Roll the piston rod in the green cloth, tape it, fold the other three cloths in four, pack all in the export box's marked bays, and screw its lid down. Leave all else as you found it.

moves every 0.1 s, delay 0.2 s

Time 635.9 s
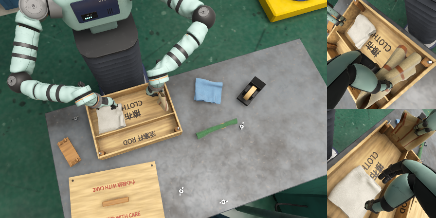C572 R432765340477597493595524521050t513508605i517571605m504570605e352728355 L497764359551584517580446526000t513471605i518459605m504458606e539696410

R480483496502505491500 L501507501501501495500
R485487498502504493500 L501505501501500496500
R491491500501502495500 L500503501501500497500
R496496500
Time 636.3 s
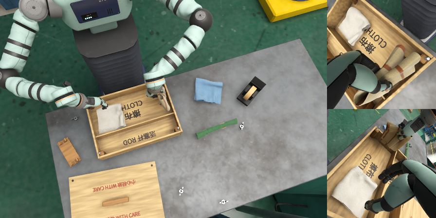C572 R425759338489599498598511515050t513508605i517571605m504570605e340727359 L498767359558579519575439525000t513471605i518459605m504458606e537697407

hold
hold
hold
hold
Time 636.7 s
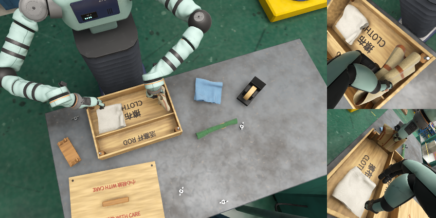C572 R424758338491600498599509514050t513508605i517571605m504570605e339727360 L498768359559579519575438524000t513471605i518459605m504458606e536697407

hold
R500498502
R501498502
hold
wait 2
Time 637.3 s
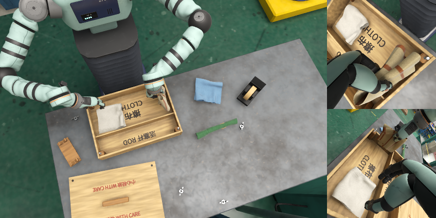C572 R424758338491600498599509514050t513508605i517571605m504570605e339727360 L498768359559579519575438524000t513471605i518459605m504458606e536697407

hold
L503501502
L506504503
L506508503
L505513503
L500515502
